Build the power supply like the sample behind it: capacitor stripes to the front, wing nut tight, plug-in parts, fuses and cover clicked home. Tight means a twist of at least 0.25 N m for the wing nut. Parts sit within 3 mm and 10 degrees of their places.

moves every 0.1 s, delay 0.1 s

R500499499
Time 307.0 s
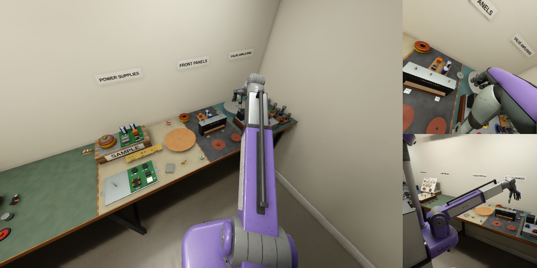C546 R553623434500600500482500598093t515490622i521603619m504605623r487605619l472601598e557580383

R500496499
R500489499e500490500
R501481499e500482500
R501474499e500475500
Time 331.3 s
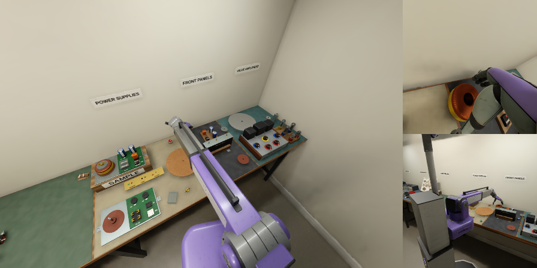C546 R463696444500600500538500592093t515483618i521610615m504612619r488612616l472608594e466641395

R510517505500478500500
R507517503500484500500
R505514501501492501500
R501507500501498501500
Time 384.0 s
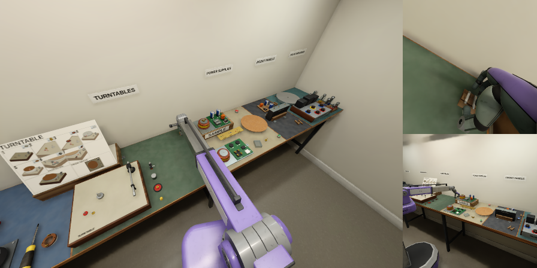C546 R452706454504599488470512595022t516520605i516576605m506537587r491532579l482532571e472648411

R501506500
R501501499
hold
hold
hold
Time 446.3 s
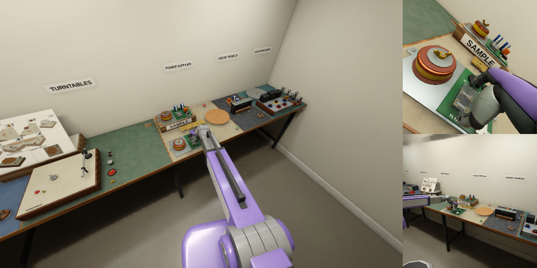C546 R482699424500600500450500586055t516513622i524583623m506582623r492529564l483531556e505644378

R501505499
R501505499
R501505499
R501507499
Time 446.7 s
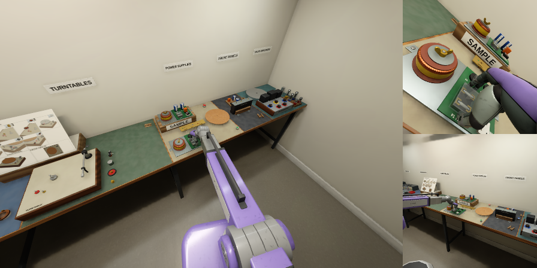C546 R482701425500600500450500587055t516513622i524583623m506582623r492529564l483531556e505646378

R501507499
R501509499500500500500
R500510499
R500512499i499490500m499484497
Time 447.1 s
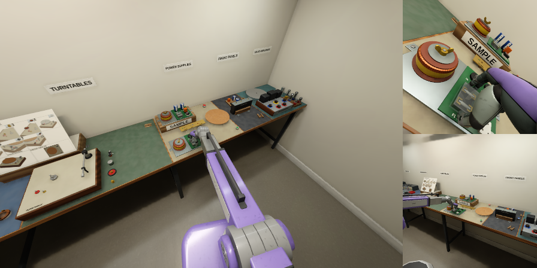C546 R482702425500600500450500587055t516514622i524584623m506583623r492529564l483531556e505647379

R500514500
R500500501500500500500
hold
hold
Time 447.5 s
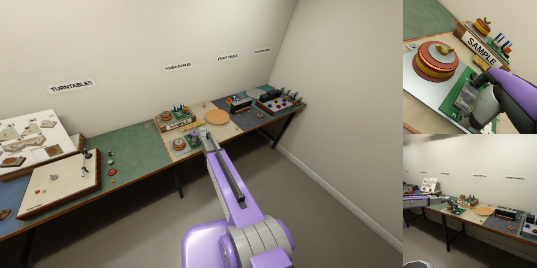C546 R482702425500600500450500587055t515514622i523584623m506583623r492529564l483531556e505647379

R501501500
hold
hold
R501499500
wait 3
R501499500500500500500
hold
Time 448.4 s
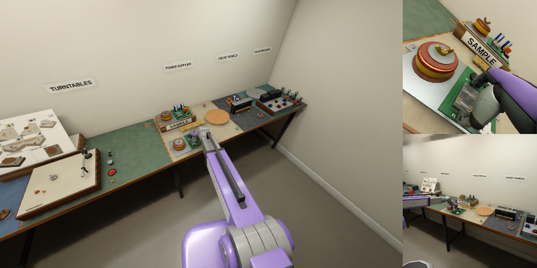C546 R482702424500600500450500587055t515514622i523584623m506583623r492529564l483531556e505646378

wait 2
R501501499t501523495i499492500m500486497
R501502499t501511498i500496500m500493499r500500499
Rt500499500i501500500m499500500r500500499
Ri500501500m500501500r499500500
Rt500499500r499500500
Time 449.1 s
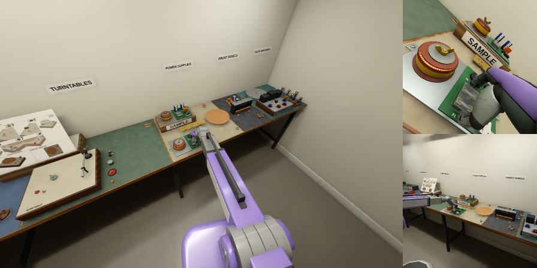C546 R482702424500600500450500587056t515513622i524585623m506584623r492529564l483531556e505647378

Rt500499500m500501500r500500499
Rt500498500i500501500m500502500r501500500l500500501
R501498500t500493500i500505499m500506500r500500502l500500502
R501488500t500493500i500507499m500505500r500501507l500500508
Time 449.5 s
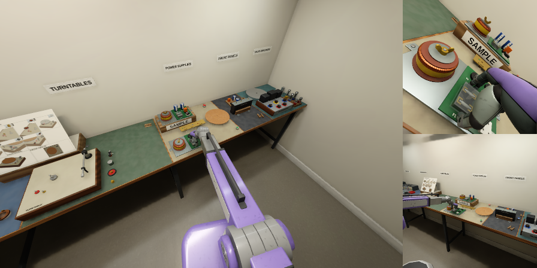C546 R482702424500600500450500587061t515511622i523587623m506586623r492529565l483531556e505647378

R501476499t500495500i500506499r499501506l500500510
R500462499t500499500i500502500l500500506
R500453499i500499500m501500500r500501503l500500505
R501448500i500498500r500501503l500500505
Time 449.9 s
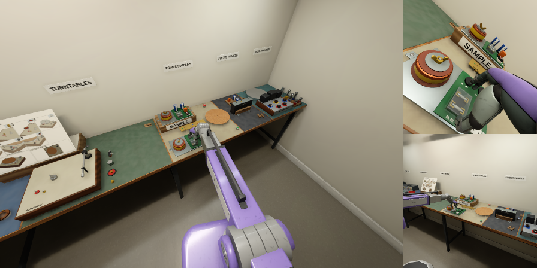C546 R482692424500600500450500587072t515505622i523593622m506590623r492530572l483531564e505640378

R501450499i500498500r500501503
R501459499r499501503
R501470499r499501503l500501502
R501483500
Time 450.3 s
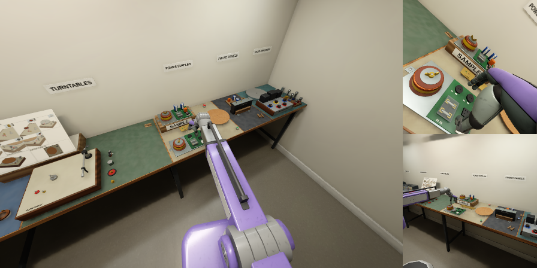C546 R482673424500600500450500587070t515505622i523590622m507590623r491531577l482531568e505624378

R501493500r500500501l500501502
hold
hold
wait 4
B501499500
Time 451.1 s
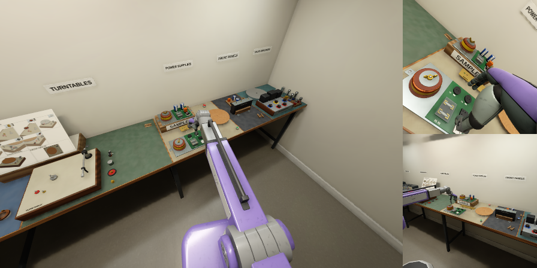C546 R482671424500600500450500587070t515505622i523590622m507590623r491531579l482532570e505620378

B504495500
B509488500
B514482500
B519476500
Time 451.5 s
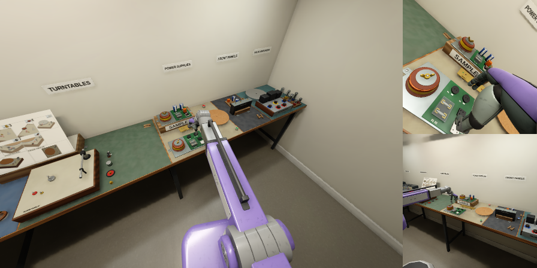C546 R482670425501600500450500587070t515505622i523590622m507590623r491531579l482532570e505620377

B523470499
R501500500 B528464499
B532460499
B535456499
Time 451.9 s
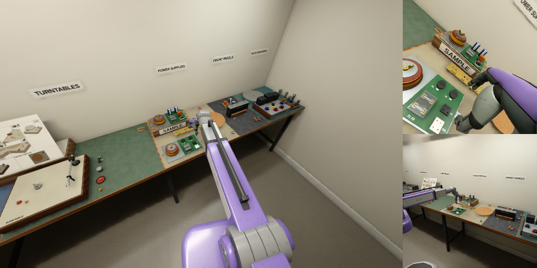C546 R482670425500600500450500587070t515505622i523590622m507590623r491531579l482532570e504620376

B538452499
B540448500
B542446500
B544443499
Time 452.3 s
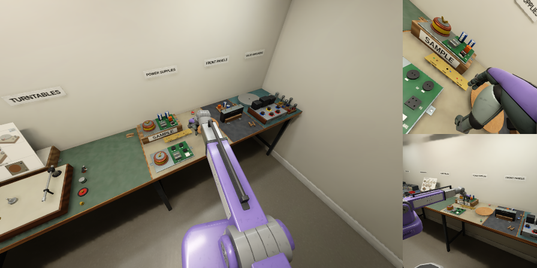C546 R482671425500600500450500587070t515505622i523590622m507590623r491531579l482532570e503621375

B546442498
B546441499
B546442499
B545442499
